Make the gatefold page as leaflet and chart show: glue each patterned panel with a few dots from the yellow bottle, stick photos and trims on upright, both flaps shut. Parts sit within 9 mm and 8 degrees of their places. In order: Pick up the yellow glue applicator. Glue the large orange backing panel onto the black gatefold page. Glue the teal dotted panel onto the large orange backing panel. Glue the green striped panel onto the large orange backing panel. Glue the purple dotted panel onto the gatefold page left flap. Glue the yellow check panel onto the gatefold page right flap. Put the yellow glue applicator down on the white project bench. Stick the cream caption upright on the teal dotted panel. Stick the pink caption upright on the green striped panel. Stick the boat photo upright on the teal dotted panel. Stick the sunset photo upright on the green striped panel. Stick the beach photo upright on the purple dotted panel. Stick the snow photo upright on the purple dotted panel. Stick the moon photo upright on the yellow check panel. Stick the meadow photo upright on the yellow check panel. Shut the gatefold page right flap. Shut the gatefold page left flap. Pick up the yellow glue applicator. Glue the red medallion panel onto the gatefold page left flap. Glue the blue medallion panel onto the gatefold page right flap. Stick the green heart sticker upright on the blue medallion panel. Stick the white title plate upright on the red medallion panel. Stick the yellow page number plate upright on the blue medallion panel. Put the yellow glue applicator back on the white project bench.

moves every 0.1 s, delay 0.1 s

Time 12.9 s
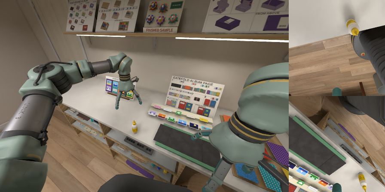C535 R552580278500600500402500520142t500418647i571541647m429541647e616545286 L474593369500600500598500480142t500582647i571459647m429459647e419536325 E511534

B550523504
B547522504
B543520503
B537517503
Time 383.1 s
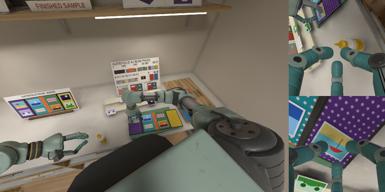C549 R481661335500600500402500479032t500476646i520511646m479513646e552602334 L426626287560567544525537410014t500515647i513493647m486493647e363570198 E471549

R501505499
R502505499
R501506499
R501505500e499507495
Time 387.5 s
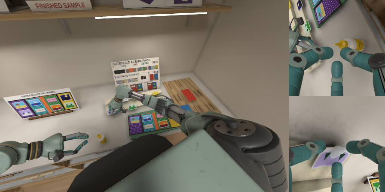C549 R439662348455588487415453475033t500474645i520512645m479512644e530611325 L426626287560567544525537410014t500515647i513493647m486493647e363570198 E471549

R502496501t500503500i498499500m502498500
R502496501m501499500
Rt500502500i498499500m502499500
R502497502t500502500i498499500
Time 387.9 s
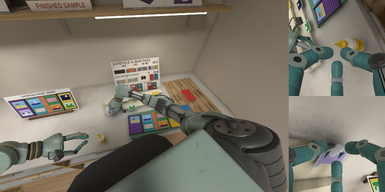C549 R439661348455588487415453475029t500476646i519511645m481511644e530611326 L426626287560567544525537410014t500515647i513493647m486493647e363570198 E471549

R503499502t500503499i497498499m503499499
R504499502i498499500m502499500
R505500502t500503499i498499500m502499500
R505500502t500502500
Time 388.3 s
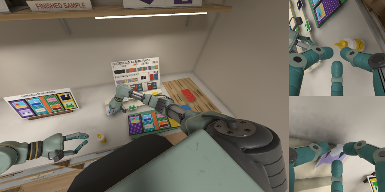C549 R440661349455588487415453475023t500479645i516509644m484510644e531611326 L426626287560567544525537410014t500515647i513493647m486493647e363570199 E471549

R506500502t500502500i498499500m502499500
R506499502t500503499i498499499m503498499
R505499502t500503499i497498499
Rt500503499m503498499
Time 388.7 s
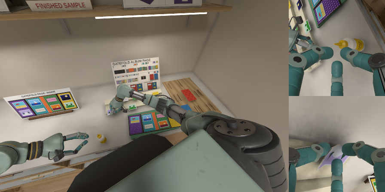C549 R441662349454588486416452475018t500482645i514508644m486508644e531611326 L426626287560567544524537410014t500515647i513493647m486493647e363570198 E471549

Rm502499500
R503497501i499499500
R503492501t500502500i499499500m501499500
R502485500i498499500m501499500
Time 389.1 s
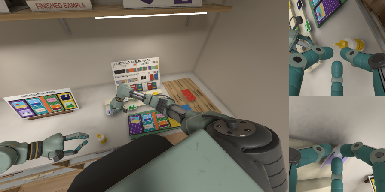C549 R441661349454588486416453475014t500483645i512507644m488507644e531611326 L426626287560567544524537410014t500515647i513493647m486493647e363570198 E471549

R503475501t500502499m501499500
R503466501t500503499i498499500m502499500
R503461500t500504499
R503462499e499487510
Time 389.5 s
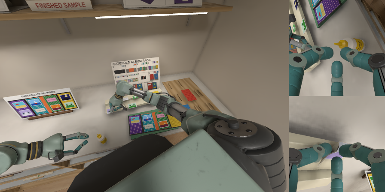C549 R441652349455588487415453475011t500484646i510506644m489506644e533607329 L426626287560567544525537410014t500515647i513493647m486493647e363570198 E471549

R502473499t500504499i498499500m502499500
Rt500501499i499500500m500500501
Rt500499500i500500501m499501501
Rt500499500
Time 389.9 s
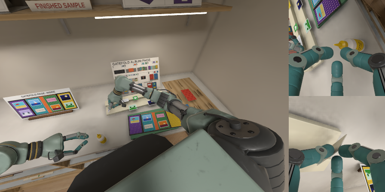C549 R441645349455588487415453475008t500486645i510506644m490506644e532605331 L426626287560567544525537410014t500515647i513493647m486493647e363570198 E471549

Rt500500501
hold
Rt500501500m500499500
Rt500502499i498499499m502499499
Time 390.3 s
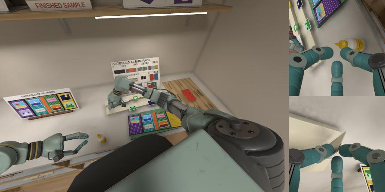C549 R441645349455588487415453475010t500486645i510506645m489506645e532605331 L426626287560567544524537410014t500515647i513493647m486493647e363570198 E471549

Rm502498499
Rm502499499
Rt500502499i498499499m502499499
hold
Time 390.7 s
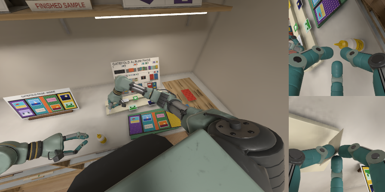C549 R441645349455588487415453475005t500488644i509505644m491505643e532605331 L426626287560567544525537410014t500515647i513493647m486493647e363570198 E471549

Ri498499499
Rt500501500
hold
Rm501499500
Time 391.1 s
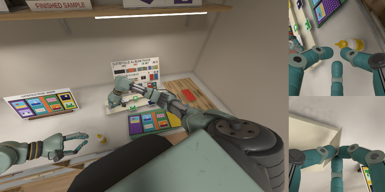C549 R441645349455588487415453475004t500489644i508505643m492505643e532605331 L426626287560567544524537410014t500515647i513493647m486493647e363570198 E471549

Ri499499500
hold
Rt500501500m501499500
R506492497501501501500t500503499i497498498m504498498
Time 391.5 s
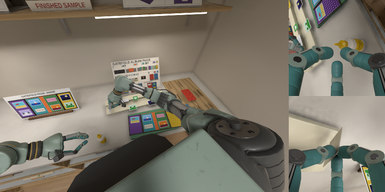C549 R441645349455588487415453475003t500489645i507505644m492505644e532605331 L426626287560567544524537410014t500515647i513493647m486493647e363570198 E471549

R512482492i496497498
R525477482503503503500t500505498i494496497m506497497
R540480470505506505500t500506497i493495496m507495496
R553488460507508507500t500509496i490494494m510494494
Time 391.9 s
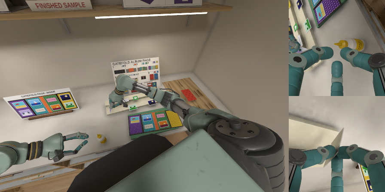C549 R448639344451587492416451477001t500490644i506504644m493504643e544606331 L426626287560567544525537410014t500515647i513493647m486493647e363570198 E471549

R559494455507509508500t500510494i489493492m512493492e570520478
R561497453507508508500t500512494i487492491m513492491e570521470
R561501453507508509500t500512493i486491490m514492490
R559505455507508508500t500512493m514491490
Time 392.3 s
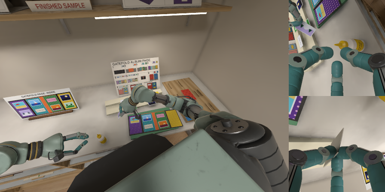C549 R469638328443582506419445481000t500491644i506504643m494504643e569613322 L426626287560567544525537410014t500515647i513493647m486493647e362570198 E471549

R555510458507508508500
R545514465505506507500i486491490
R531520475503503504500t500508496i491494494m509494494
R517519487t500507497i491495495m508495495
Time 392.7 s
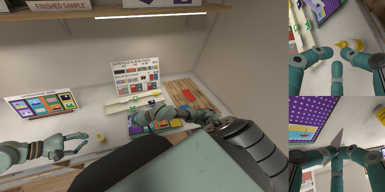C549 R486643316437576516423439483000t500491644i506504643m494504643e591616305 L426626287560567544524537410014t500515647i513493647m486493647e362570199 E471549

R507513494
R502505499500500500500t500508496
Rm509495495
hold
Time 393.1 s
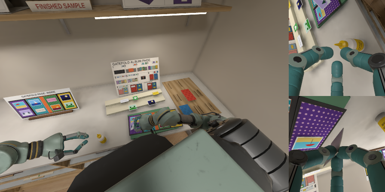C549 R488646314437576517423439483000t500491645i506504644m494504643e594617302 L426626287560567544524537410014t500515647i513493647m486493647e362570199 E471549

hold
R502508497501501498500t500507496i492495495m508495495
R502516496502502497500t500505498i494496497m506496497
R501521496502502497500t500504499i496497498m504497498
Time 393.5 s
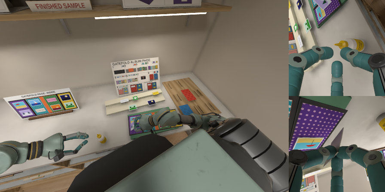C549 R488649314438577518421440484000t500491645i506504644m494504644e593618300 L426626287560567544524537410014t500515647i513493647m486493647e362570199 E471549

R501517497502501497500t500503499i497498499m503498499
R502513499502500492500t500503499i498498499m502499499
R504509500503500485500t500502499i498499499e474512507
R503507500504500480500m501499499e462514512
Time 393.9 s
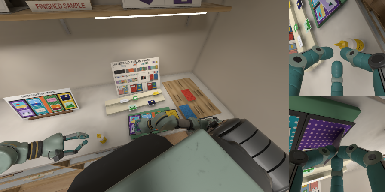C549 R489655314449583521414452482001t500490646i507504645m493504644e589621299 L425626287560567544524537410014t500515647i513493647m486493647e362570199 E471549

R502507500504500477500e456516512
R501508500504500477500t500504498i497498498m503498498e453514512
R500509500504500477500
R499510499504500477500m503498499
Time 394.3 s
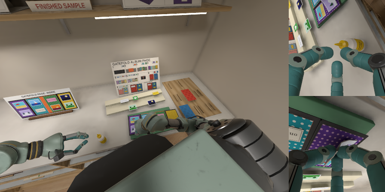C549 R490659314474593525404478481001t500490646i506504644m493504644e574627303 L426626287560567544524537410014t500515647i513493647m486493647e363570199 E471549

R498510499504500479500
R498507500503500485500
R500504500502500493500t500503499i498498499
R501501500t500501500i499499500m501500500
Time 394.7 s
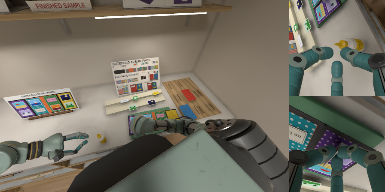C549 R490662314489595528402495480001t500490645i506504644m493504645e561629304 L426626287560567544525537410014t500515647i513493647m486493647e363570199 E471549

R501501500t500499500i501500500m499500500
Rt500498500i502501500m498501500
Rt500498500
hold
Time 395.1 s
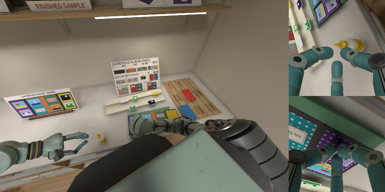C549 R489662314490595529402495480005t500487646i508505645m492505645e561630304 L426626287560567544525537410014t500515647i513493647m486493647e362570199 E471549

Rm499501500
Ri501500500
hold
Ri501500500
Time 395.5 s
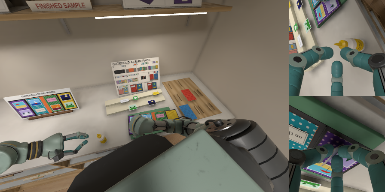C549 R489662314490595529402495480007t500487646i508506644m491506645e561630304 L426626287560567544524537410014t500515647i513493647m486493647e363570199 E471549

Rt500501499
Ri501500500
R501499500498500499500t500499499i503501500m498500500
R500498500494500497500
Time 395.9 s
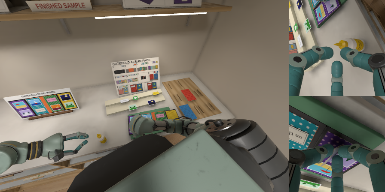C549 R489662314490595528402495480008t500486646i509506644m491506645e561630304 L426626287560567544525537410014t500515647i513493647m486493647e363570199 E471549

R499498501490500495500t500498499i504501500m497501500e490487523
R499499502487500494500m497501500e489479533
R500499502485500493500t500496500i504502501m496502501e490474538
R501499502485501493500t500496501i504502502m496502501e490474535
